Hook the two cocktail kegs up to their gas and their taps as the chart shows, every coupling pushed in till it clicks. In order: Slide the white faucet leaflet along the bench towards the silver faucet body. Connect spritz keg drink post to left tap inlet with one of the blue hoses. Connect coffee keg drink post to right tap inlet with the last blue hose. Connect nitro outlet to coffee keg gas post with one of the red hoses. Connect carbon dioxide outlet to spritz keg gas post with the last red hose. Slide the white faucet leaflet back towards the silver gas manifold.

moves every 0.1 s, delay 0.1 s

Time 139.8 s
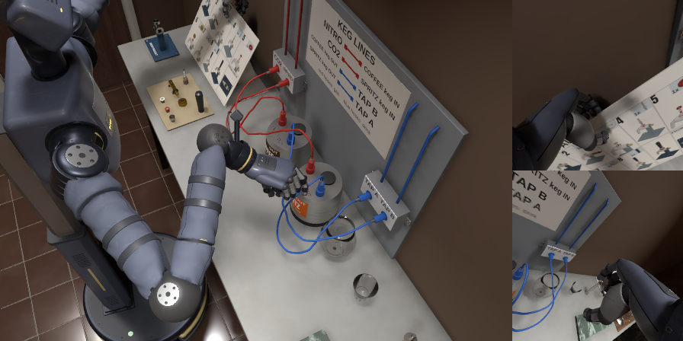C555 R516716389528595488595471486042t515508624i515585625m506544574r490540567l479539560e461701323 L478758611487599492412485456037t515479624i521427625m504427626r488426622l472424609e393686573

Lt500495500i500504500m500506499r500506500l500505500
hold
Li500504500m500505500r500506500l500505500
Lt500496500i500504500m500504500r500506500l500505500
Li500504500m500504500r500506500l500505500
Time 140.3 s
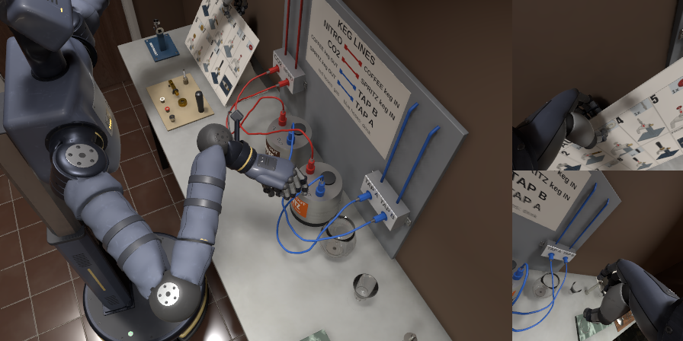C555 R516716389528595488595471486042t515508624i515585625m506544574r490540567l479539560e461701323 L478758611486599492412485456027t515474624i521431625m504433625r488433622l472430609e392686573

Lt500496500i500504500m500505500r500506500l500505500
Lt500496500i500504500m500505500r500506500l500506500
Lt500496500i500504500m500505500r500506500l500506500
Lt500496500i500504500m500505500r500506500l501506500
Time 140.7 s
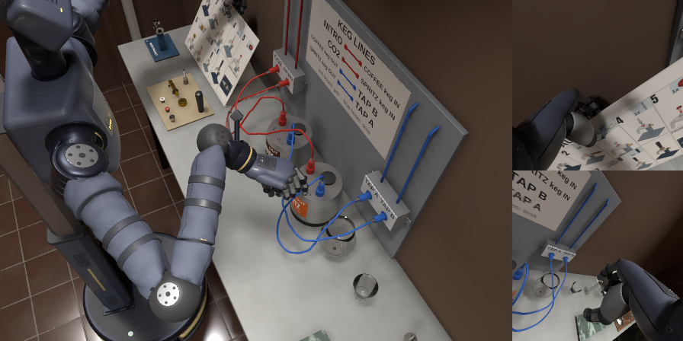C555 R516716389528595488595471486042t515508624i515585625m506544574r490540566l479539560e461701323 L478758611486599492412485456017t515470624i521437625m504439625r487440622l472437609e392686573

Lt500496500i500504500m500505500r500506500l501506500
Lt500496500i500504500m500505500r500506500l500506500
Lt500496500i500504500m500505500l500506500
Lt500495500i500504500m500505500l500499500
